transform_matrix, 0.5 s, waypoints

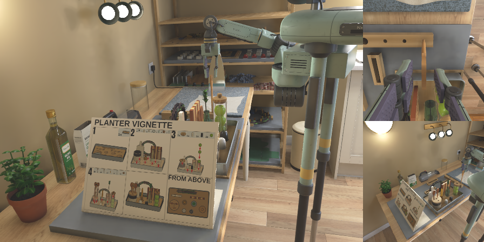R 659 -148 272, -3 8 -100, -94 -33 0, 30. Base. Camera -116 1152 625, 56 -74 -37, -81 -58 -7
matrix: 0.333 -0.942 -0.030 0.659 -0.939 -0.334 0.083 -0.148 -0.088 0.001 -0.996 0.272; gripper: 0.030
base: 0.000 0.000 0.000

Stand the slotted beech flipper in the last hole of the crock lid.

matrix: 0.334 -0.942 -0.027 0.659 -0.938 -0.335 0.087 -0.147 -0.091 -0.003 -0.996 0.240
